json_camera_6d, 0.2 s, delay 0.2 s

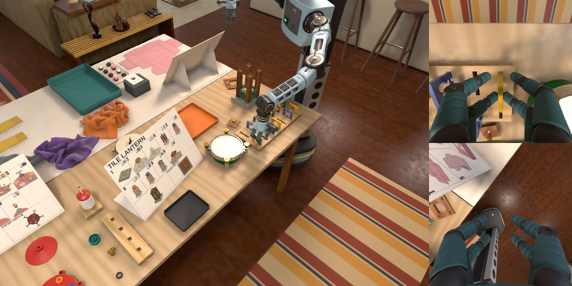R 104 -804 1983, 0 69 72, 5 -72 69, 36, tips 19 -26 131, 19 26 131, -19 26 131, -19 -25 131. L 230 -24 1534, 1 69 73, -70 52 -48, 30, tips 19 23 131, 19 -23 131, -19 -10 128, -19 10 128. Base. Camera 1157, -1 -69 -72
{"right": {"position": [0.104, -0.804, 1.983], "rotation": [-0.999, -0.031, 0.036, 0.047, -0.721, 0.692], "gripper": 0.036, "thumb": [0.019, -0.026, 0.131], "index": [0.019, 0.026, 0.131], "middle": [-0.019, 0.026, 0.131], "ring": [-0.019, -0.025, 0.131]}, "left": {"position": [0.230, -0.024, 1.534], "rotation": [0.710, 0.507, -0.488, -0.704, 0.521, -0.483], "gripper": 0.030, "thumb": [0.019, 0.023, 0.131], "index": [0.019, -0.023, 0.131], "middle": [-0.019, -0.010, 0.128], "ring": [-0.019, 0.010, 0.128]}, "base": [0.000, 0.000, 0.000]}

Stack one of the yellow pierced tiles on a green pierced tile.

{"right": {"position": [0.104, -0.804, 1.983], "rotation": [-0.999, -0.031, 0.035, 0.047, -0.720, 0.692], "gripper": 0.036, "thumb": [0.019, -0.026, 0.131], "index": [0.019, 0.026, 0.131], "middle": [-0.019, 0.025, 0.131], "ring": [-0.019, -0.026, 0.131]}, "left": {"position": [0.230, -0.028, 1.529], "rotation": [0.710, 0.507, -0.488, -0.704, 0.521, -0.483], "gripper": 0.030, "thumb": [0.019, 0.024, 0.131], "index": [0.019, -0.024, 0.131], "middle": [-0.019, 0.006, 0.119], "ring": [-0.019, -0.006, 0.119]}, "base": [0.000, 0.000, 0.000]}
